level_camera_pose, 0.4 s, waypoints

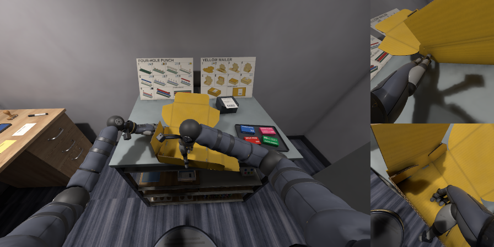R -4 522 312, 6 94 -34, -15 35 93, 84, tips 14 -14 121, 20 80 125, 2 90 123, -12 83 122, -28 85 109. L -181 562 441, 22 97 -6, -82 15 -56, 30, tips 54 -104 74, 27 -145 95, 5 -154 102, -17 -143 100, -40 -123 85. Base. Head -2 44. Camera 1411, 0 69 72, 100 0 0
R499631328506594466485535593084t500500500i500500500m500500500r500500500l500500500 L455641360522597494418515444030t500500500i500500500m500500500r500500500l500500500 B500500500 E500500

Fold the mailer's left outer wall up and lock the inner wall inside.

R499634326506592462484539591083t501502501i500501500m501500503 L458641366522597494405520476030t501501500m500500499r499500500l500499499
